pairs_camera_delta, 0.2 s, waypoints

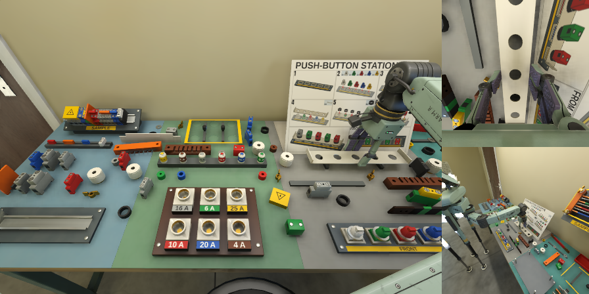R 429 22 611, 0 72 69, 1 -69 72, 53. Base. Camera 484, 0 -73 -69

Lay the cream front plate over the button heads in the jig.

position x=-1 y=-29 z=-65 rotation rx=+0.2 ry=-0.5 rz=-0.4 grip=-10 | base forward=+0 left=+0 turn_left=+0.0
